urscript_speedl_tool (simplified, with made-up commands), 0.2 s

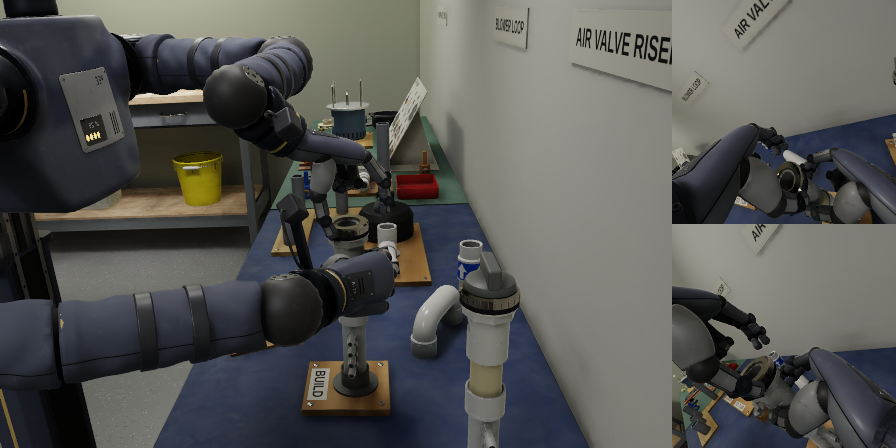R 6 330 735, -16 31 94, 99 -1 17, 34, tips 15 20 124, 24 69 125, 5 70 125, -10 43 56, -22 41 51. L 12 262 736, 18 98 7, -88 20 -43, 65, tips 23 -6 124, 24 -86 125, 6 -86 125, -10 -40 66, -22 -39 60. Base. Camera 540, -2 35 94, 100 5 0

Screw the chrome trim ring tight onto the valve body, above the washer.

right: speedl(in_tool([0.000, 0.000, 0.000, 0.00, 0.00, 0.00]), a=5)
right: rq_move(203)
right: set_thumb([0.000, 0.000, 0.000])
right: set_index([0.000, 0.000, 0.000])
right: set_middle([0.000, 0.000, 0.000])
right: set_ring([0.000, 0.000, 0.000])
right: set_little([0.000, 0.000, 0.000])
left: speedl(in_tool([-0.025, 0.029, 0.017, -0.56, -0.07, -0.23]), a=5)
left: rq_move(64)
left: set_thumb([-0.017, 0.010, 0.002])
left: set_index([0.000, 0.000, 0.000])
left: set_middle([0.000, 0.000, 0.000])
left: set_ring([0.000, 0.000, 0.000])
left: set_little([0.000, 0.000, 0.000])
set_base([0.000, 0.000, 0.00])
